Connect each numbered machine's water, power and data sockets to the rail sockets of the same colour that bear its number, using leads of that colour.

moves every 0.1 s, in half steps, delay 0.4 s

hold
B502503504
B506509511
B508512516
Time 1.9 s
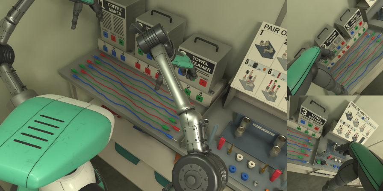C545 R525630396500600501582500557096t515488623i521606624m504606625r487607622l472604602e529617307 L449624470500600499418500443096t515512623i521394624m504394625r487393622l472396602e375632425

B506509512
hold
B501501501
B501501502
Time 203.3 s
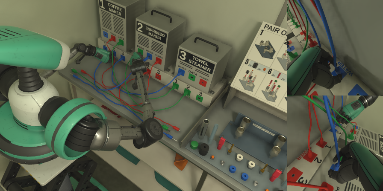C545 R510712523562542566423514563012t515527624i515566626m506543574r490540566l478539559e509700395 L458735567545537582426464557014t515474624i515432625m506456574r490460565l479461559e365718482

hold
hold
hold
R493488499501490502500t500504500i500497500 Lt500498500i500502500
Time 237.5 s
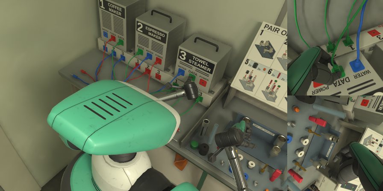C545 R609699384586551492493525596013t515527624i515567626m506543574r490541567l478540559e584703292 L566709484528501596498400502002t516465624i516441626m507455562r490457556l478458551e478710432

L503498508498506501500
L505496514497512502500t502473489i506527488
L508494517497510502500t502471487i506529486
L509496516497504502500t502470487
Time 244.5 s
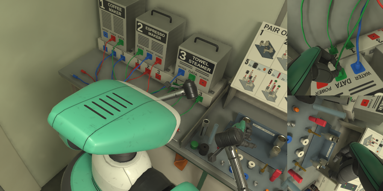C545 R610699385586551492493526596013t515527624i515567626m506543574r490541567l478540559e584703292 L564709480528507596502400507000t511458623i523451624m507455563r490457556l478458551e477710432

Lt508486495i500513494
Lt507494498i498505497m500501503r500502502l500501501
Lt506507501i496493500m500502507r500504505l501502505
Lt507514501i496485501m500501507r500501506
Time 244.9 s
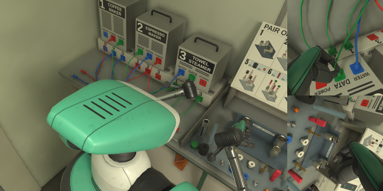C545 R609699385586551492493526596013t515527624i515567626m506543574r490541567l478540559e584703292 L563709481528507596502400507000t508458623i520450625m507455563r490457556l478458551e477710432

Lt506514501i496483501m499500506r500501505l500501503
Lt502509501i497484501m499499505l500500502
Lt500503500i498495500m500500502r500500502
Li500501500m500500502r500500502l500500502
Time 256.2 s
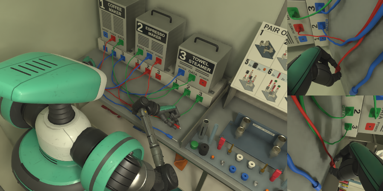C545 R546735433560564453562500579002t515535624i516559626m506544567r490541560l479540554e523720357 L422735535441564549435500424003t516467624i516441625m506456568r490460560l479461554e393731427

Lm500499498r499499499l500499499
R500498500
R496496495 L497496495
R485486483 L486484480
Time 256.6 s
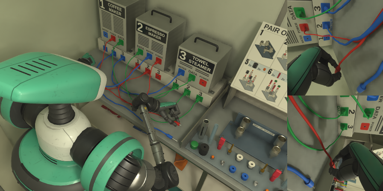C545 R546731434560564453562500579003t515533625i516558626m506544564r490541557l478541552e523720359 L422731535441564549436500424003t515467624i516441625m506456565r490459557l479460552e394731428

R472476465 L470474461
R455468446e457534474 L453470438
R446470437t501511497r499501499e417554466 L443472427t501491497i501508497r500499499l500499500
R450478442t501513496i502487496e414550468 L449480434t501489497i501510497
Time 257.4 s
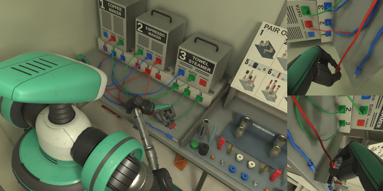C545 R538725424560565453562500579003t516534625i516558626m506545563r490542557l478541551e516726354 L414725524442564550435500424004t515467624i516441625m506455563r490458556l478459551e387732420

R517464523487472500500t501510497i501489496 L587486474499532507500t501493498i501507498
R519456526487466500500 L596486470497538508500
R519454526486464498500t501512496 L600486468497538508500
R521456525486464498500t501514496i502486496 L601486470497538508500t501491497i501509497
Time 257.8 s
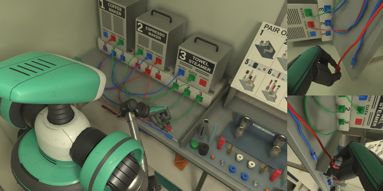C545 R534722419562563454558502581002t515534624i516558626m506545563r489543556l478541551e509729351 L412723516443564552432499427003t515466624i516442625m506455563r490457556l478458551e383732415

R523456525484464499500t502516495i503484495 L603486469496540506500t501493498i501507498
R522458527484464499500t502517494i503482493 L601484470496540506500t501492497i502509497
R523462529486466498500t502519493i503480492 L601484470498538505500t501490497i502511496
R526474532487466500500t502520493i503479492 L601484470499538507500t501488496i502512495e540496532
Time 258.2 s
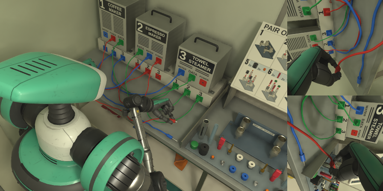C545 R538713425572559463539510591003t515534624i516559626m506545563r489543556l478542550e514726354 L432720511454562564416494445004t515467624i516441625m506455563r490457556l478458551e385732418

R530486535487466500500 L601484470497540508500t501485495i502514495
R534494539484464499500 L601486470497540508500t501484494i502515494
R535498541484464499500 L600484472496538506500t502483494i503516494
R533500542487464500500 L600484472496538506500
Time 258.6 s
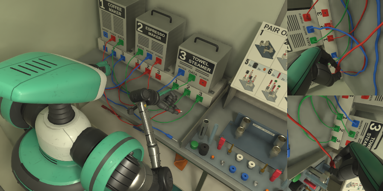C545 R543705431580554475516521597002t515534624i516558626m506545563r489543556l478542550e519722357 L453717505470561573405489470003t516467624i516442625m506455563r490457556l478458551e389731425

R535500541487466500500 L600484472496540506500
R535500541486466498500 L600486472498540505500i501517493e557480526
R535500541486466498500 L598490478498540505500e558478524
R535500541487464500500 L592506489496540506500
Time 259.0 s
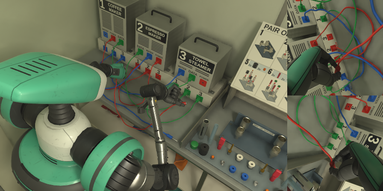C545 R550703439585552490492532595002t515535624i515558626m506545563r489543556l478542550e524719359 L475714500487560579402483497003t515466623i516442625m506455563r490457556l478458551e399729433

R537500540487464500500 L583524507496538506500e524468542
R538498542486464498500 L571544528496536506500e511466546
R535500541484466499500 L560556542498534505500
R533502542485466501500 L550558545497528504500
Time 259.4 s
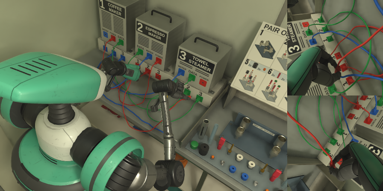C545 R557703449586551505470541586002t515535624i516558626m506545563r489543556l478542550e529714361 L496711494506561579406478524003t516466624i516442625m506455563r490457556l478458551e410725439

R534506539487468500500 L542552542499520503500
R533510537488472499500 L533544537500512500500
R532514534493478499500 L527540534500508500500
R530516535496486500500 L522536532t501484495
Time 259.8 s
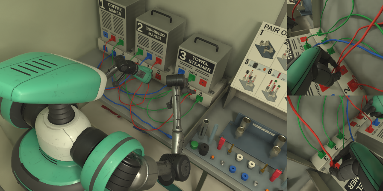C545 R564703458583552521451550571002t515535624i516558626m506545563r489543556l478542550e534708364 L512719498522563574416473548003t516466624i516442625m506455563r490457556l478458551e415718447

R526516532497492499500t502519493i504480492 L520534528500504500500t501490497i502511496e514484511
R518510525 L517524521t500494499i501507498e507484514
R511506515 L510516515t500493498e502486514
R505502506t502513496i500485495
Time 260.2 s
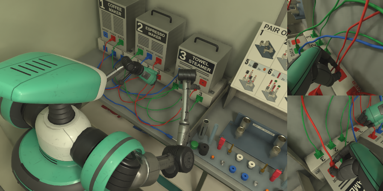C545 R571706466578554532438556555002t515535624i516558626m506545563r489543556l478542550e536702369 L520728506529564571422472556003t516466624i516442625m506455563r490457556l478458551e420715450

Rt503509497i498489496 Li501508498
hold
Ri500489496
Rt502511497
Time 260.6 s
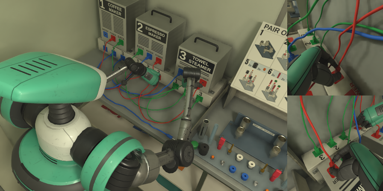C545 R575708472577554534436557552002t514535624i519558627m506545563r489543556l478542550e536699372 L524734510530564571423472558004t515467624i516442625m506455563r490457556l478458551e422711452

hold
R502500504 L502500504496504502500
R504500509499502503500 L505500511493512503500
R507500514497502504500 L508498516491514504500
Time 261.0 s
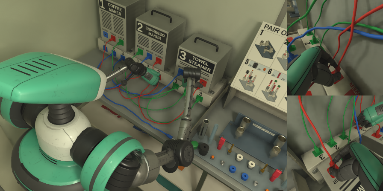C545 R575708472577554534436557552003t516534624i516558626m506545563r489543556l478542550e536699372 L524734510530564571423472558004t515467624i516441626m506455563r490457556l478458551e421711453

R509500514 L507498514493510503500
R508500512 L508498512496506502500
R509498509 L509498509
R508498507 L509498509502500499500e504488509
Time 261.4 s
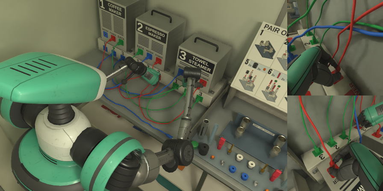C545 R576709473576555534436556553003t516534624i516559626m506545563r489543556l478542550e536698373 L524734511532566568426473561004t515467624i516441626m506455563r490457556l478458551e423710454

R508498507504498498500t500511497i502488496 L507500510503500496500t500491498i501510497
R508502507508494494500t500513496i502486495 L505504511509502491500t500489497i502512496
R508504503515488489500t500515495i503484494 L503506507516506483500t500487496i502513495
R505506497519482484500t500516495i503483494 L500506504525510477500t500486495i503515494
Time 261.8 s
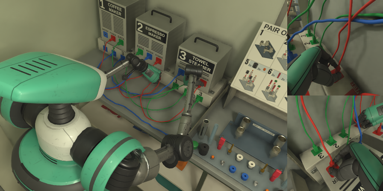C545 R577709475576556533436556552003t516534624i516559626m506545563r489543556l478542550e535696376 L526734514534569564430474566004t516467624i516441626m506455563r490457556l478458551e426706455

R505506496523480483500t500518494i503481493 L497506504526510476500t499484495i503517494
R503506496523482483500t500520493i503479492 L497506504526508476500t499482494i503518493
R503504496521484483500 L498504501524508480500
R502502499516488488500 L499502503519506484500
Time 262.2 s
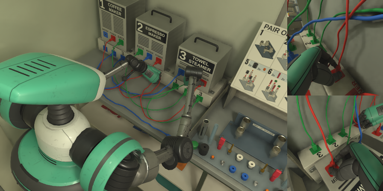C545 R578709476577551539436556552002t517534624i516558626m506545563r489543556l478542550e535698374 L527734514539563567429474566003t517466624i516442625m506455563r490457556l478458551e423707455

R503500501510492493500
hold
L502498504
hold
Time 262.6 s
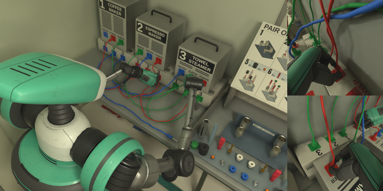C545 R578709475576536555436556552002t516535624i516559626m506545563r489543556l478542550e536705364 L526735514552544574429474566002t518466624i516442625m506455563r490457556l478458551e416714452

R502494504496502502500t501527489i505472487l501499501 L503494505495500503500t501475490i505526488
R503490507488506508500t501529487i506469485 L506488508485498511500t501473488i506528486
R506490513487506510500t502530487 L508486512485498514500t501472488i506529486
R511492515493502508500i505469484 L510490515491500509500
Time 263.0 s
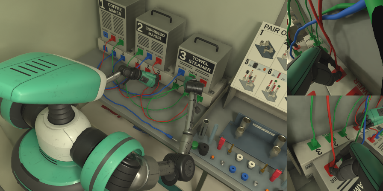C545 R578710475575531558436556552002t516535624i516558626m506545563r489543556l478542550e536707362 L526735514554539574429473565002t518465624i516442625m506455563r490457556l478458551e414715451

R517498516497498504500t501529487 L512496521497504504500
R520498519498496501500 L514496524
R518500520 L514498524500502500500
L511498523
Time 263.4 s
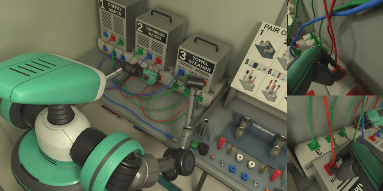C545 R578709476575539554434556551001t517535624i516558626m506545563r489543556l478541551e537704366 L526734515551549571431474567001t519465624i516442625m506455563r490457556l478458551e417712454

hold
hold
L506502522509502491500
L502502519516504483500
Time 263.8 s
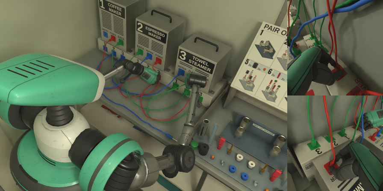C545 R579709477573541554433556548001t518536624i517559626m506545563r489543556l478541551e537701368 L527734515552551569433474570000t522463623i516441625m506455563r490457556l478458551e420710455

L505502520514504487500
hold
L508500521
hold
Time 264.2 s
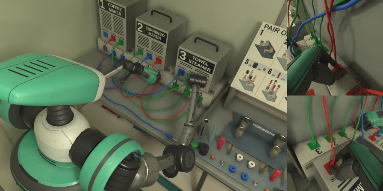C545 R579709477573541554432556548001t518536624i517559626m506545563r489543556l478541551e537701369 L527734516555547570433474570000t522463623i516441626m506455563r490457556l478458551e420710455

hold
R504500505 L499500503
R495498494 L494498487
R493498494 L494500487
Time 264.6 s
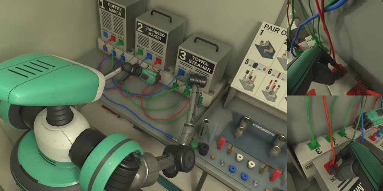C545 R579709477573541554432556548001t518536624i517559626m506545563r489543556l478541551e537701369 L527734516558542570434474570000t522463623i516441626m506455563r490457556l478458551e418712454

Lt497476490i505528487
R496496495t502526489i505471487 Lt498474488i506529486
Rt502525490i504473488l500501499 Lt498472488i506531485
Rt501516494i503482493 Lt498473488i506530486
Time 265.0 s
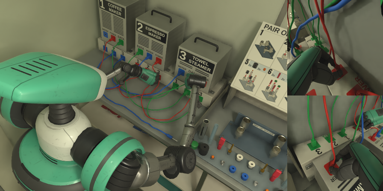C545 R579709476573541554433556549001t517536624i517559626m506545563r489543556l478541551e537702367 L527734516557542571433474569001t521464624i516441626m506455563r490457556l478458551e416713454

Rt500505498i501494498l500499500 Lt497480492i504522490m500500502r500501502l500501501
Rt500499500i500500499l500499501 Lt495496498i501505497m500501504r500503504l501501503
Rt500499500i500501500 Lt495507500i499494499m500501509r500501506l501502507
Rt500499500i500501500 Lt495508500i498492499m500500506r500501504l501502506
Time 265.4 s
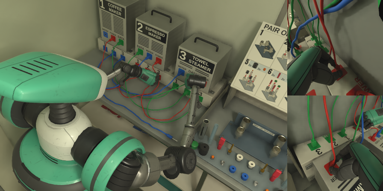C545 R579709476573541554433556549001t516535624i516559626m506545563r489543556l478542551e537702367 L527734516557541571433474569001t521464624i516441626m506455563r490457556l478458551e415713453

Rt500499500i500502500 Lt497507500i498492500m500500503
Rt500495500i499505499m500500502r500499501l501500501 Lt499504500i499496500m500500502r500500502l500500502
Rt499494500i499506499m500498504r500499502l500500503 L500500500t500501500i499500500m500500502r500500502l500500502
Ri499504499m500499507r500498506l501498505 Lm500500502r500500502
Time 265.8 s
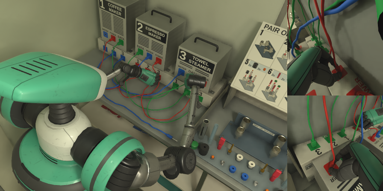C545 R578708476573541555433556549005t516533624i516561626m506545563r489543556l477541551e537702367 L527734515557541571433474569006t516468624i516439625m506456569r490459561l479460556e415713453

Rt499498500m500500504r500499504l501499503 Lm500500502r500500502
Ri500499500m500500502l501498503
R495496498m500500502r501498503l501499503 L496496497r500501501
R490492494r501498503 L495494494r500501501
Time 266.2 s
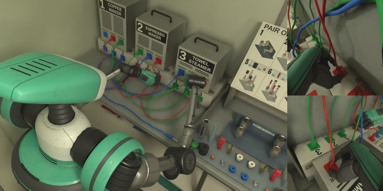C545 R578708476573541555433556549012t516528624i515566625m506543566r489542558l478541553e537702366 L526733514557541571433474569014t515473624i515433625m506456572r490459564l478461559e415714453

R482482484m500500502r500499503 L487486486
R473472475m500500502l500500501 L481476478
R465462468501504502500m500500502 L474464468500498500500
R461458461502508504500m500500502r500501501 L469456462500496500500
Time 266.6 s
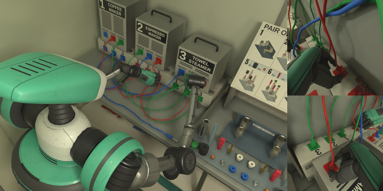C545 R578708476573541555433556549013t515527624i515567625m507543570r490540563l479539558e537702366 L526733514557541571433474569014t515473624i515434625m507456574r490459565l478461560e414714453

R462462454505516506500m500500502r500501501e494518478 L462450456498488501500
R466470447509524509500m500501502e489526477 L457450452496480502500e468520480
R471480443511530510500 L453448447496472502500e476526472
R478486440512534512500 L447450445496468502500e483526468
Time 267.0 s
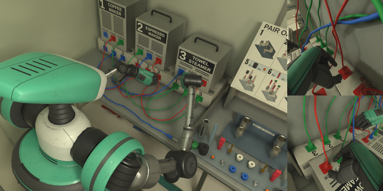C545 R572702470574541554433555550013t515527624i515566625m507543572r490539565l478539559e538704363 L522728509557541571432474569014t515473624i515434625m507456574r490460566l478461560e410715452

R485494436512536512500 L446450451495464503500
R493502435512536512500 L443452463495464503500
R500510434512536512500 L435456484495462503500
R502510435512536512500 L430462507495462503500
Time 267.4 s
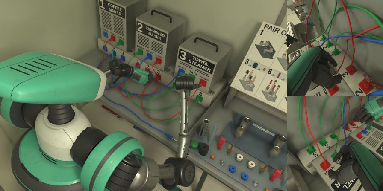C545 R565697459580542543440547564013t515527624i515566625m507544574r490540566l478539559e537708358 L512718499545543578423474559013t515473624i515434625m507456574r490460566l478461560e403719449

R502510435512534512500 L427466524495462503500
R502508439511532510500 L423466534495464503500
R502506453509526509500 L425468533495464503500e498498505
R501504469505518506500 L431470531496466502500e501496506
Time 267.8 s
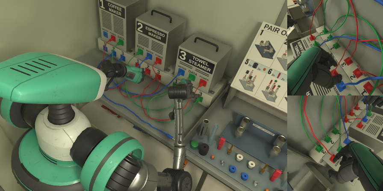C545 R565697445585546527455536582013t515527624i515566625m507544575r490540566l478539559e534714351 L499708494524547585411475538013t515473624i515434625m507456574r490460566l478461560e400723444

R499502485502510504500 L448478525497474504500e503496505
L465484519499484503500
L485492510498492501500
L495498503
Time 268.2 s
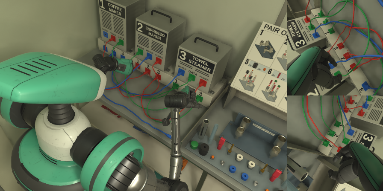C545 R565699433585551513470526592013t515527624i515566625m507544575r490540566l478539559e530719343 L482702500501551586404475516013t515473624i515434625m507456574r490460566l478461560e399722445

R500500500
hold
B500501500
B500507500
